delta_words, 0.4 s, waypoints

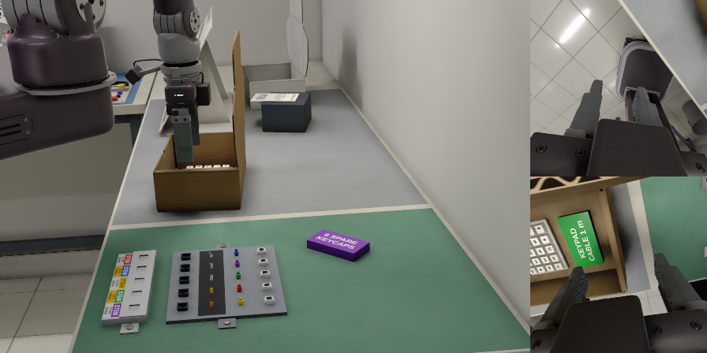R -153 386 1195, 1 100 1, -3 1 -100, 81. L -388 340 1401, 0 100 0, 67 0 -74, 39. Base. Camera 513, -1 35 94, 100 4 0

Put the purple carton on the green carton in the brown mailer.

R right 10 down 4 near 98 tipnear 1 cw 6 open 9 L right 0 tipaway 0 B500500500
